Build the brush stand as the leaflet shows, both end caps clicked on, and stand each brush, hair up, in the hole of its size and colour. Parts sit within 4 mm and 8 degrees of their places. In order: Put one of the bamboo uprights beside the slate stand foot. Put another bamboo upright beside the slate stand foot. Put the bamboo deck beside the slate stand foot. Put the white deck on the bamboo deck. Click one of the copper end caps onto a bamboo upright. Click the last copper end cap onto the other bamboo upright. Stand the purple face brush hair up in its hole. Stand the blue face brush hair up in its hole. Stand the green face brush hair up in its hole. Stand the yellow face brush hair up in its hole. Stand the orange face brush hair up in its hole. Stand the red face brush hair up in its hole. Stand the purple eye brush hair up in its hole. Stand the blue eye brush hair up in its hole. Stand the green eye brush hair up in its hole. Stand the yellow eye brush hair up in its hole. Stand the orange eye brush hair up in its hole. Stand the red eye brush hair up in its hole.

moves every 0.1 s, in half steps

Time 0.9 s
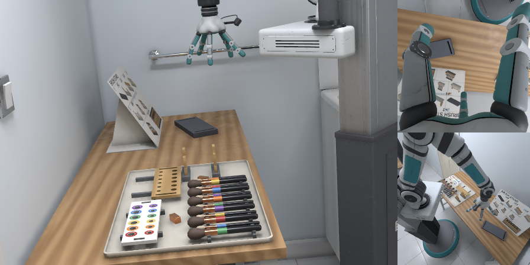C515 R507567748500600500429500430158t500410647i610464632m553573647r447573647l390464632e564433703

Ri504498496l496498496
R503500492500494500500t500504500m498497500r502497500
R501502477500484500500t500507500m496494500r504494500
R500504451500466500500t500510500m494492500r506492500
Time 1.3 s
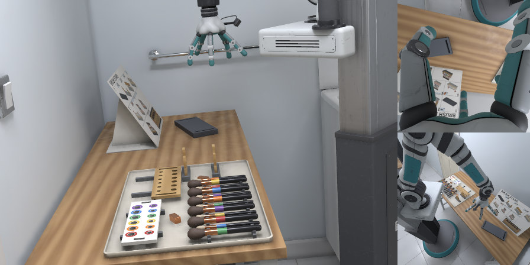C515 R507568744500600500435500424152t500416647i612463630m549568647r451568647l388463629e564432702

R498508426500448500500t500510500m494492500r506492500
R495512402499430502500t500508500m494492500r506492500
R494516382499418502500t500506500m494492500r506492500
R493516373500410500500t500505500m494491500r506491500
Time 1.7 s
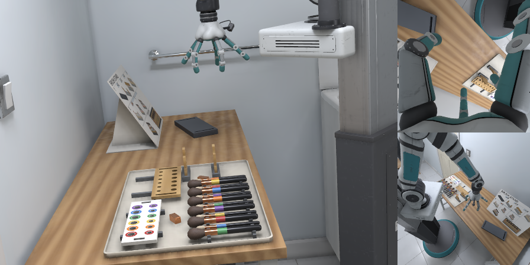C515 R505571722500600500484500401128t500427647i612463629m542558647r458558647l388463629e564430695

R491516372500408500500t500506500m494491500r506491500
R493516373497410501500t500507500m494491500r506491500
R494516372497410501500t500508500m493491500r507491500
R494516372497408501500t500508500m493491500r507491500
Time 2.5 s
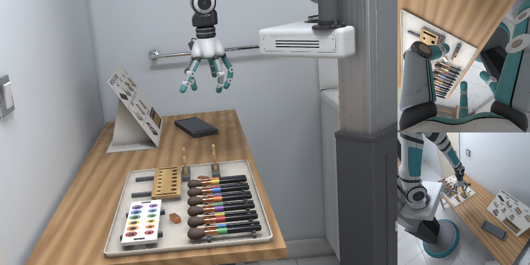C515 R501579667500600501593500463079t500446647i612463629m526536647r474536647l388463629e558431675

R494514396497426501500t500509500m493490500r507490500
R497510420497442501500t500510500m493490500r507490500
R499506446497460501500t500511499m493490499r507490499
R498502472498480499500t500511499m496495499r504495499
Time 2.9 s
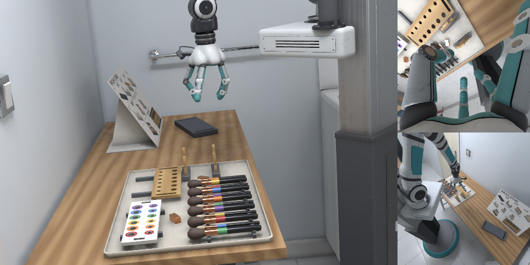C515 R501581651500600500600500501052t500459647i612463629m517524647r482524647l388463629e555433667

R500500490t500511500m497495500r503495500
R501500498499498502500t500511500m497496500r503496500
R502500501499500502500t500511500
Rt500504498m497496498r503496498
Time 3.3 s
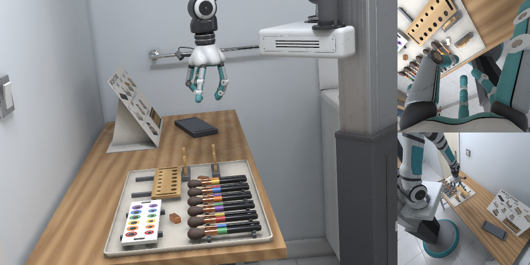C515 R500581651500600500600500502036t500472646i612463629m514520647r485520647l388463629e555434667

Rt500514493i496502504m491487493r509487493l504502504
R502498501t500502500i501500500m500500501r500500501l499500500
R503496502t500502499i500501500m499498499r501498499l500501500
Rt500512495i498501501m494492495r506492495l502501501
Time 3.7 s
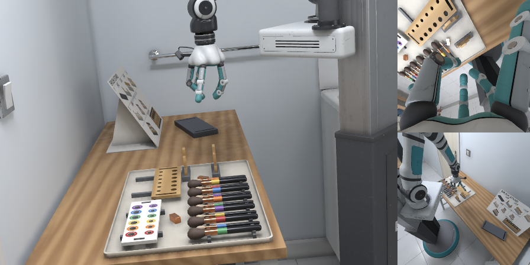C515 R500581651500600500600500502024t500478644i611464631m511515644r489515644l389464631e555434667

Rt500498503i501500499m503504502r497504502l499500499
Rt500500501i503499497m500501500r500501500l497499497
Rt500492504i505498495m506508504r494508504l495498495
R502500501t500496502i504498496l496498496
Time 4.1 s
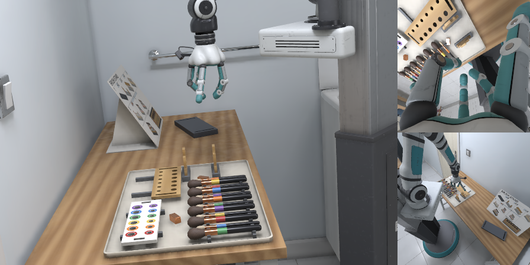C515 R500581651500600500600500502024t500479645i609465633m511516644r489516644l391465633e555433667

R502506501e498510499
R502520501e498522499
R503534502i504499496l496499496e498536499
R502544501e494544498
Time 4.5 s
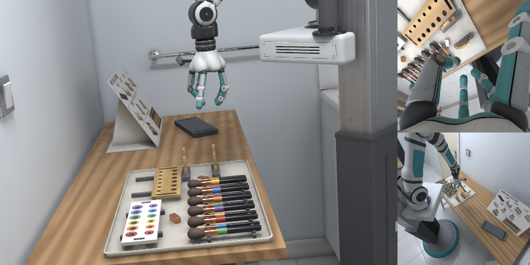C515 R500587651500600500600500502032t500476647i610464631m514519646r486519646l390464631e555438667

R502550501e491548496
R502548501e492546497
R502542501e497544498
R503538499e500542500
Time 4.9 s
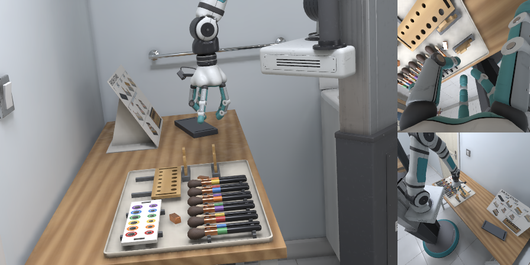C515 R500597651500600500600500502032t500476647i611464631m514519646r486519646l389464631e553447666

R503538499e500542500
R503538502e500542500
R502538501e500542500
R502540501e498544499
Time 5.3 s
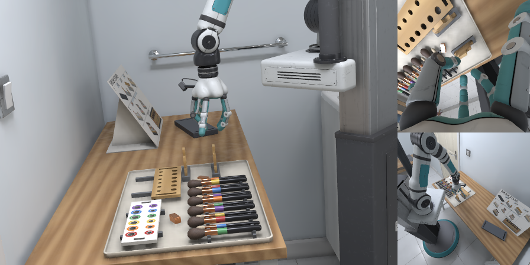C515 R500606651500600500600500502032t500476647i611464631m514519646r486519646l389464631e554456666

R502540501e498544499
R502540501e498542499
R502536501e501540498
R503526499e509536501
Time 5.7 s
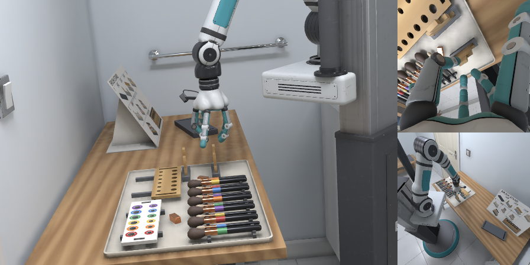C515 R500614651500600500600500502032t500476647i611464631m514519646r486519646l389464631e554465666

R503514499e509522501
hold
R502498501
hold
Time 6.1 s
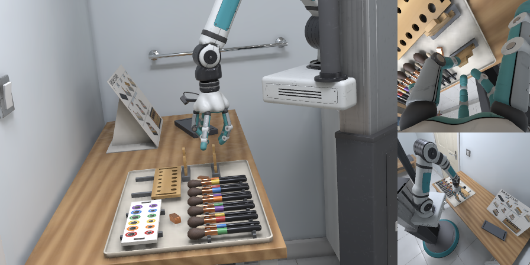C515 R500615651500600500600500502032t500476647i611464631m514519646r486519646l389464631e555468667

hold
R499510502
R496522502
R496536502
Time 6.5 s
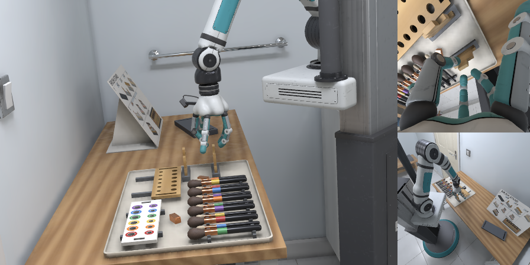C515 R500619651500600500600500502032t500476647i611464631m514519646r486519646l389464631e553469666

R496544502
R499540502
R502530501
R504514501
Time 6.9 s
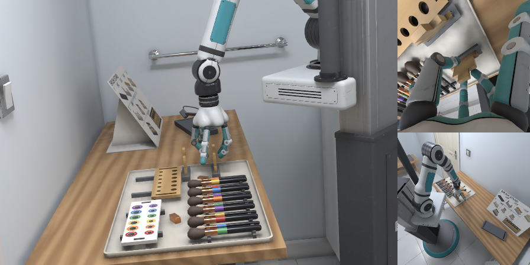C515 R499627651500600500600500502032t500476647i611464631m514519646r486519646l389464631e546474665

R504504501
hold
hold
Rt500502500i502499498m499499500r501499500l498499498
Rt500505500m497497500r503497500
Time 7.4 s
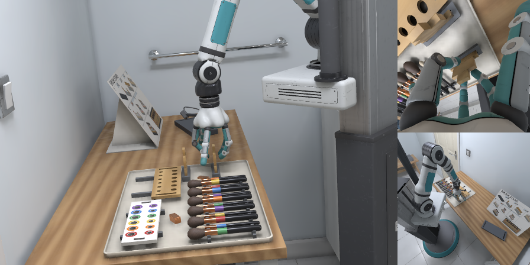C515 R499627651500600500600500502031t500477647i611464631m514519646r486519646l389464631e546474664

Rt500505500m497496500r503496500
Rt500505500m497496500r503496500
Rt500505500m497496500r503496500
Rt500505500m497496500r503496500
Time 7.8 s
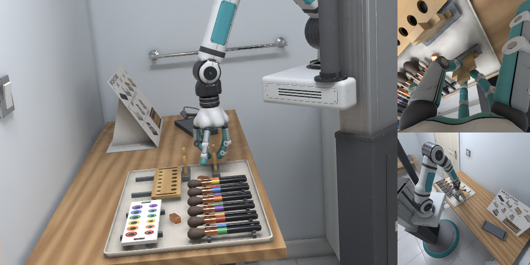C515 R499627651500600500600500502018t500484647i611464631m510514647r490514647l389464631e546474664

Rt500505500m497496500r503496500
Rt500505500m497496500r503496500
Rt500505500m497496500r503496500
Rt500505500m497495500r503495500
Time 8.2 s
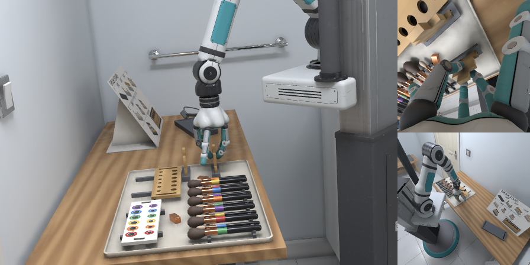C515 R499627651500600500600500502009t500489647i611464631m507511647r493511647l389464631e546474664

Rt500501499m499499499r501498499
Rt500514491i500500499m492489492r508489492l500500499
Rt500526480i498501502m486480483r514481483l502501502
Rt500533471i495502504m482475475r518475475l505502504
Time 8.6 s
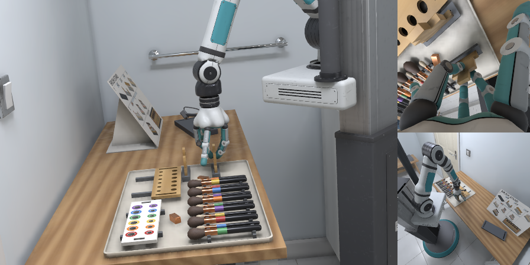C515 R499627651500600500600500502004t500491646i608465633m506509646r494509646l392465633e546474664

R502496501t500532472i494502505m482475476l506502505
R502490501i494502505r517476477l506502505
R502480501t500531473i494502505l506502505
R501466503
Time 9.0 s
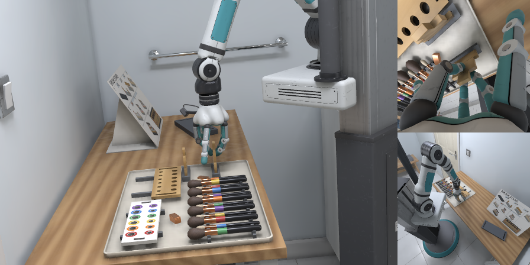C515 R499624651500600500600500502004t500491645i601467639m506509646r494509646l398467639e547473665

R499456509500504500500
R492454526500510500500
R485460546500516500500
R476474571500526500500
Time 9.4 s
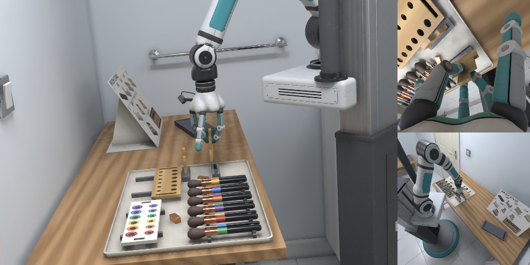C515 R497615658500600500600500493004t500491645i600468640m506509646r494509646l400467640e553469669

R469486590499534502500
R466496605499536502500
R465500610501538503500
R466500613502538501500
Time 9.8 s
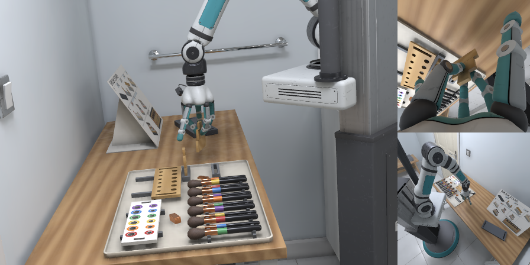C515 R490615678499600499595501469004t500491645i600468640m506509646r494509646l400467640e551469678

R470500613500536500500
R474500616499534502500
R474500616501532503500
R476498615502530501500
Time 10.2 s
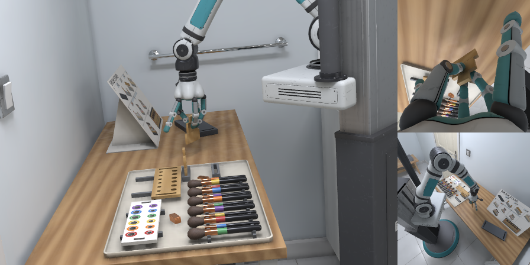C515 R482615705498600498583501444004t500491645i600468640m506509646r494509646l400467640e547473689

R479498615502530501500
R482500614502528501500
R484500615500528500500
R484500615499526502500
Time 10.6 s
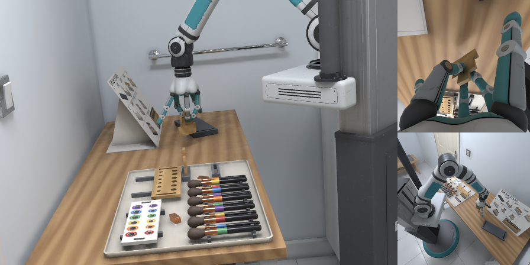C515 R477615730498600498569500427004t500491645i600468640m506509646r494509646l400467640e544478701

R486500615501524503500
R490498617502522501500
R491498618502522501500
R493500616500520500500
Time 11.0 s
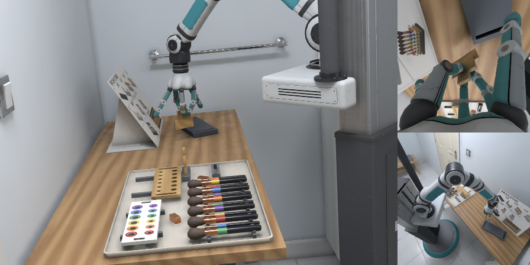C515 R475616756497600498555500417004t500491645i600468640m506509646r494509646l400467640e541485713

R495500616499518502500
R497498617501518503500
R500498616502516501500t500531474m484475477r516475477
R501500615500514500500
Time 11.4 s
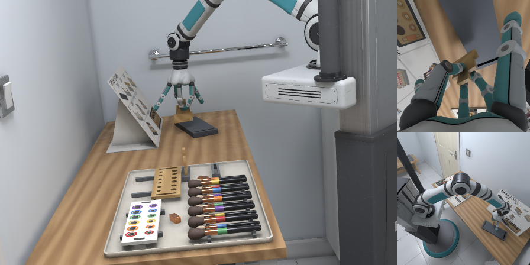C515 R473616781496600498545500411004t500491645i600468640m506509646r494509646l400467640e540495725

R503500616500514500500
R505500615502512501500
R506500611502510501500
R507504599500508500500
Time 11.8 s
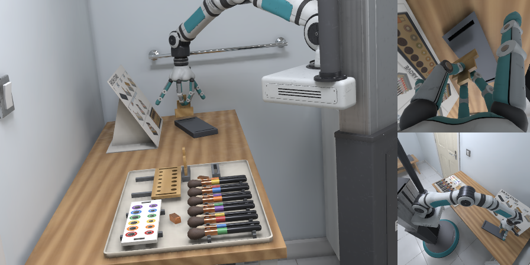C515 R473616802496600498538500407004t500491645i600468640m506509646r494509646l400467640e540510737

R507508585500508500500
R506512562502506501500
R504516539
R502516518
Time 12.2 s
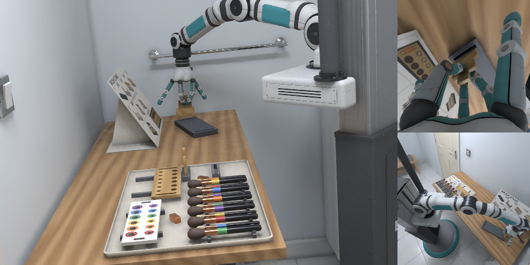C515 R474620817496600498534499406004t500491645i600468640m506509646r494509646l400467640e540525744

R503512507
R503504499
hold
R501498498
hold
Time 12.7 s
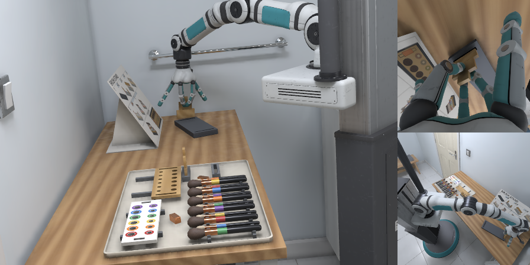C515 R474621817496600498534500406004t500491645i600468640m506509646r494509646l400467640e540526744

hold
R503498499
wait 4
R503496499497500501500
R504496501494500501500
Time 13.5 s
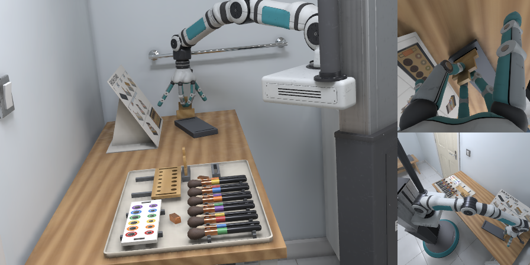C515 R474621818496600498534499406004t500491645i600468640m506509646r494509646l400467640e540527745

R504502501
R503506499
R501506498
R503506499m484474476r516474476
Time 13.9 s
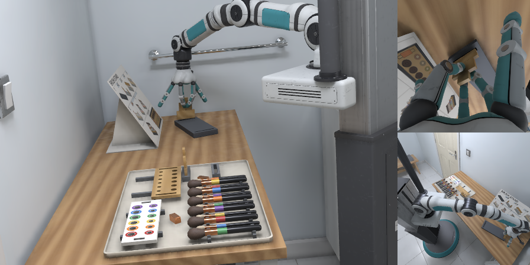C515 R474622818495600496534498406004t500491645i600468640m506509646r494509646l400467640e540530745

R506506499
R507504500
R503502499502502497500
R499504497503502492500
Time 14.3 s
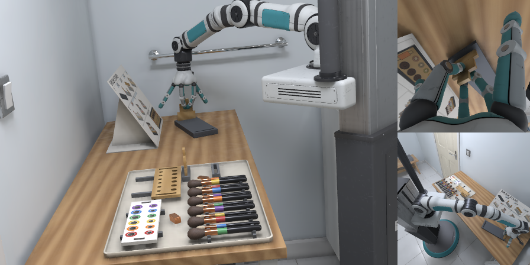C515 R475624818496600496533498406004t500491645i600468640m506508646r494508646l400467640e540531745

R495506497503500492500
R499508497
R501508498
R501506498
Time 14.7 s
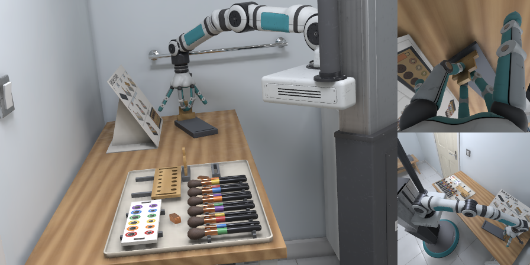C515 R474626818500600497533498406004t500491645i600468640m506508646r494508646l400467640e538534745

R501504498
hold
hold
hold
hold
